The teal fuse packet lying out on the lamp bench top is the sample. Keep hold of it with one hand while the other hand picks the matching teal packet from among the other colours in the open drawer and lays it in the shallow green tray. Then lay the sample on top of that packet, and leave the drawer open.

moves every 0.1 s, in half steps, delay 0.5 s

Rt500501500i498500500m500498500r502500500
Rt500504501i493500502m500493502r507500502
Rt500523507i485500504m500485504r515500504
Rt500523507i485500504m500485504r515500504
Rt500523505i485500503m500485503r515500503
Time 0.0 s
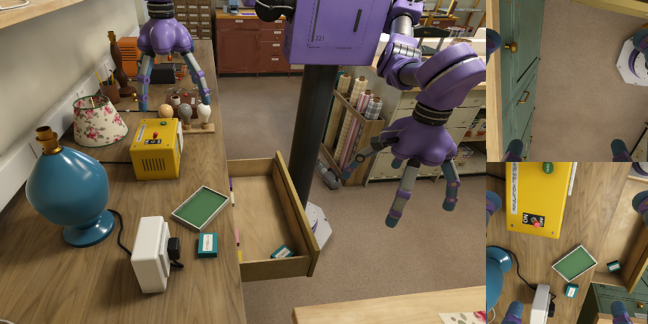C537 R454575427500600500589500454196t500390679i609500679m500609679r391500679 L592606366500600500411500546195t500610679i610500679m500390679r390500679

Rt500526502i485500503m500485503r515500503
Rt500530499i485500502m500485502r515500502
Rt500530496i485500501m500485501r515500501
Rt500529494i485500501m500485501r515500501
Rt500528491i486500500m500485500r514500500
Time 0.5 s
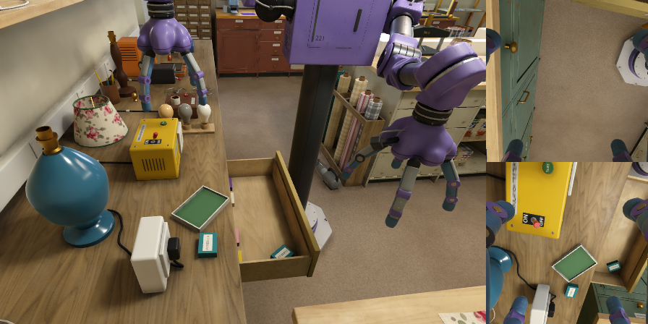C537 R454575427500600500589500454167t500410685i596500682m500596682r404500682 L592606366500600500411500546195t500610679i610500679m500390679r390500679

Rt500527488i489500499m500485499r511500499
Rt500524488i492500499m500485499r508500499
Rt500519490i494500498m500485498r506500498
Rt500516492i494500498m500486497r506500498
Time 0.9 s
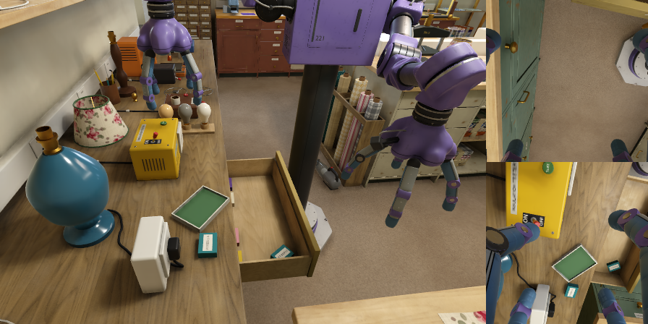C537 R454575427500600500589500454114t500445685i578500685m500578685r422500685 L592606366500600500411500546195t500610679i610500679m500390679r390500679

Rt500514493i495500498m500486497r505500498
Rt500514492i495500498m500486496r505500498 Li507500497r493500497
Rt500514491i495500498m500486496r505500498 Li519500491r481500491
Rt500516482i495500498m500486495r505500498 Li525500487r475500487
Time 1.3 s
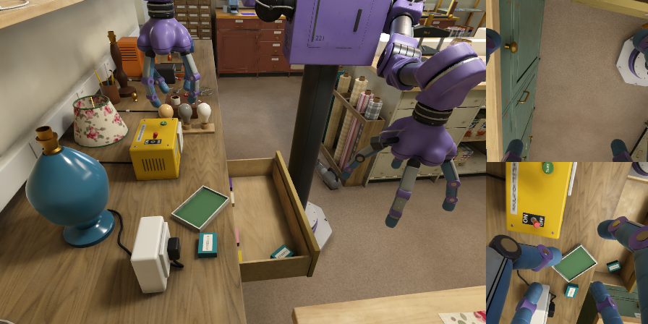C537 R454575427500600500589500454059t500481672i563500685m500560685r437500685 L592606366500600500411500546195t500610679i610500679m500390679r390500679

Rt500516485i495500498m500487495r505500498 Li522500487r478500487
Rt500515484m500487494 Li515500489r485500489
Rt500513483i498500499m500487494r502500499 Li512500491r488500491
Rt500511484m500488493
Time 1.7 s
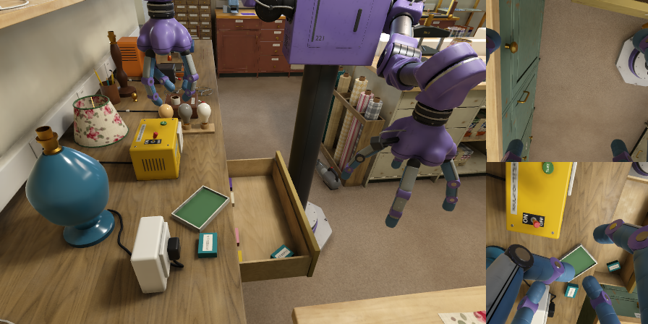C537 R454575427500600500589500454021t500502662i556500682m500542681r444500682 L592606366500600500411500546195t500610679i611500678m500390679r389500678

Rt500507488m500488493
Rt500504491m500488492
R501500498m500489492
R504502495498498499500t500501496m500489492
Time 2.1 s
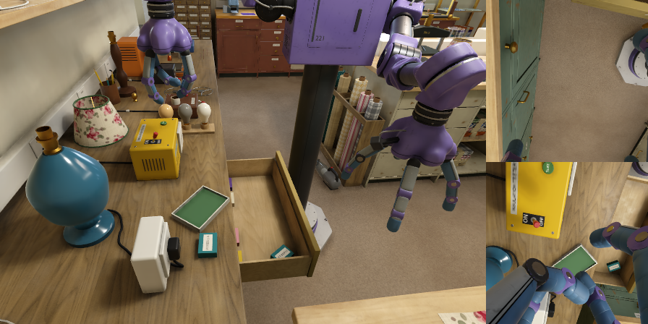C537 R454575427500600500589500454000t500522643i551500680m500525675r449500680 L592606366500600500411500546195t500610679i638500664m500390679r362500664

R508504491495496496500m500490491
R509504486493492496500m500490491
R513504482491490495500t500501501m500490491
R518504476488490493500m500491491
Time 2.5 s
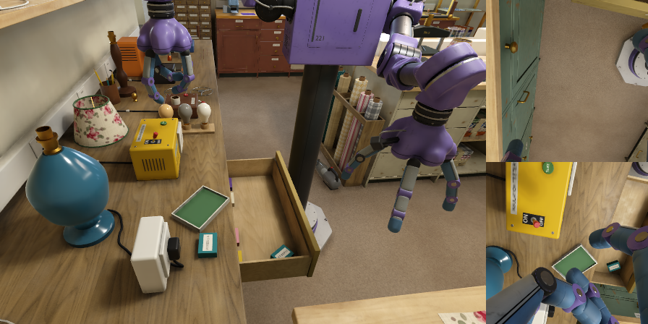C537 R454575427500600500589500454000t500533625i550500679m500510666r450500679 L592606366500600500411500546195t500610679i646500657m500390679r354500657

R522506471486488491500m500491491
R525506467483486489500m500491491
R529504462481486489500m500491490
R532504459478486489500
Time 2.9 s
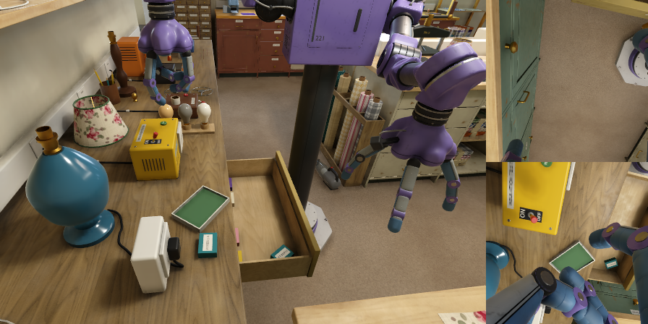C537 R455575425502600497590497457000t500534621i550500679m500501658r450500679 L592606366500600500411500546195t500610679i646500658m500390679r354500658

R533502455476486488500m500491490
R536498451473486485500t500500502m500492490
R535492449470486486500t500500501m500492490
R537488447466486487500t500500502m500492490
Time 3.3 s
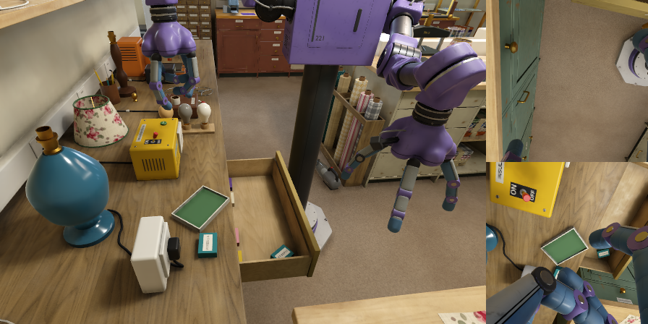C537 R460576419509599489593488466000t500534619i550500679m500498654r450500679 L592606366500600500411500546195t500610679i646500658m500390679r354500658

R538484443465488486500t500501503m500492490
R536480441465490486500m500493490
R530476442463492488500m500493490
R526470441461496488500m500493490
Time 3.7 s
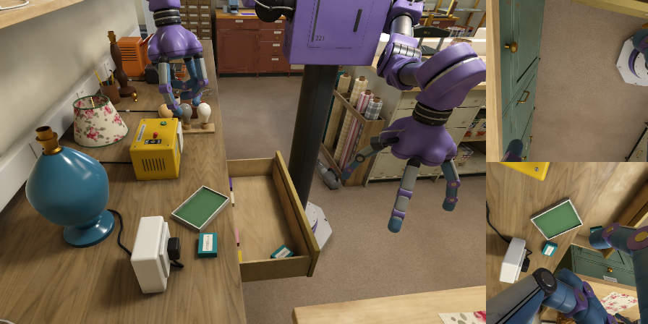C537 R468576409519595474595475479000t500534619i550500679m500497649r450500679 L592606366500600500411500546195t500610679i646500658m500390679r354500658

R520466441459498489500t500500502
R515464442461500491500t500499502m500493490
R509462445460504492500t500499503m500493490
R500458448461508493500m500493490
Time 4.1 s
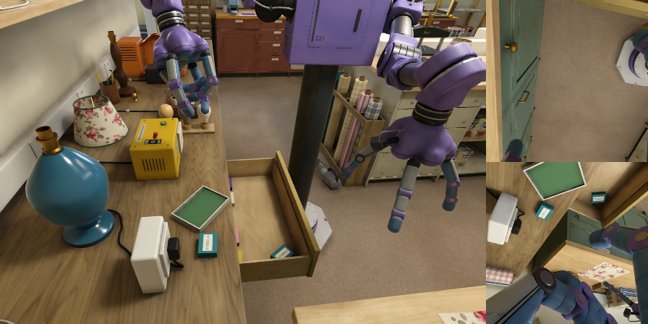C537 R476573397530584456593464494000t500534618i550500679m500495644r450500679 L592606366500600500411500546195t500610679i646500658m500390679r354500658

R493458452463510495500t500500505m500493490
R486458454464512496500m500493490
R479460459466514497500
R471462466467516499500
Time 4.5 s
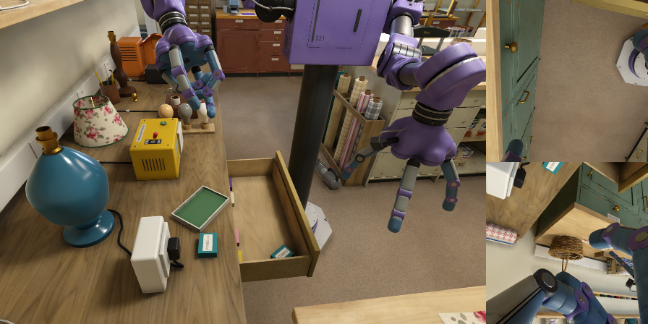C537 R481566384537567436590457507000t500534617i550500679m500495643r450500679 L592606366500600500411500546195t500610679i646500658m500390679r354500658

R468466470472518500500t500500506
R464470475473520501500t500499504
R463472479477522502500t500499503
R460476485479522503500
